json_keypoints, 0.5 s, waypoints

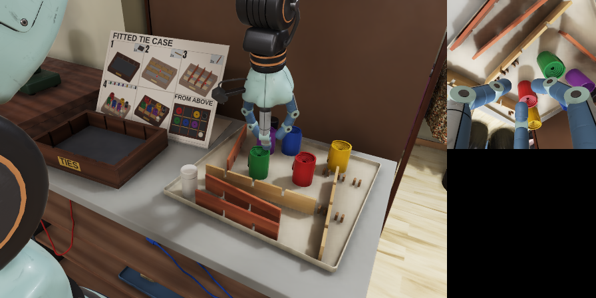R 483 -53 158, 16 -2 -99, 95 27 15, 30, tips 0 -23 147, 20 11 147, -20 11 147. Base. Camera -65 -249 488, 75 40 -53, 48 -88 1
{"arm": {"points": [464.0, -49.7, 276.7, 459.9, -59.4, 154.6, 507.1, -45.9, 162.0], "thumb": [0.0, -23.1, 146.5], "index": [19.6, 11.4, 146.7], "middle": [-19.7, 11.5, 146.8]}, "base": [0.0, 0.0, 0.000]}

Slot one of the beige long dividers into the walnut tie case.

{"arm": {"points": [483.4, -49.8, 199.0, 457.8, -50.3, 79.1, 507.7, -49.7, 78.9], "index": [19.7, 12.0, 147.0], "middle": [-19.7, 11.0, 147.0]}, "base": [-0.1, 0.3, 0.000]}
